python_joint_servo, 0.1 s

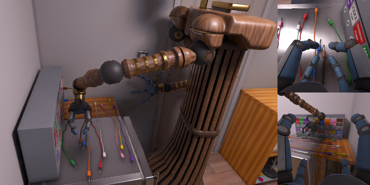R joints 5 -59 10 125 134 -52 3, 318 -181 155, 88 45 17, 44 -59 -68, 195, tips 0 -110 179, 109 0 179, 0 109 179, -109 0 179. L joints 18 81 -119 77 73 -104 -61, 677 248 72, -12 71 -69, 61 60 51, 46, tips 0 33 179, 33 0 179, 0 -33 179, -36 0 179. Torso joints 444. Base. Camera 485 1170 810, -11 -88 -45, -99 7 10
right.servo_j([0.084, -1.034, 0.170, 2.188, 2.344, -0.905, 0.055])
right.gripper.move(0.195)
right.move_thumb(0.000, -0.110, 0.179)
right.move_index(0.109, 0.000, 0.179)
right.move_middle(0.000, 0.109, 0.179)
right.move_ring(-0.109, 0.000, 0.179)
left.servo_j([0.319, 1.409, -2.079, 1.349, 1.278, -1.814, -1.061])
left.gripper.move(0.046)
left.move_thumb(0.000, 0.033, 0.179)
left.move_index(0.033, 0.000, 0.179)
left.move_middle(0.000, -0.033, 0.179)
left.move_ring(-0.036, 0.000, 0.179)
torso.move(0.444)
base.move(0.000, 0.000, 0.000)

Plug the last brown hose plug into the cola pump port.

left.servo_j([0.326, 1.383, -2.100, 1.335, 1.245, -1.785, -1.075])
left.gripper.move(0.042)
left.move_thumb(0.000, 0.030, 0.179)
left.move_index(0.031, 0.000, 0.179)
left.move_middle(0.000, -0.031, 0.179)
left.move_ring(-0.031, 0.000, 0.179)
